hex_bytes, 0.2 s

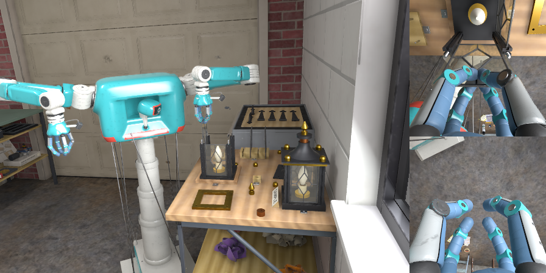R -599 419 1236, 0 100 0, -72 0 -69, 22, tips 0 -18 123, 18 0 124, 0 18 124, -17 0 123. L -25 376 1439, -1 100 1, 55 1 -84, 1, tips 0 7 123, 7 0 122, 0 -8 123, -8 0 122. Base. Camera 645, -2 30 95, 100 6 0

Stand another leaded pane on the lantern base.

800800800800800800D2980080080080080080080080080080080080080A8049BA800800800FFF800800800800800800800800800800800800800800800
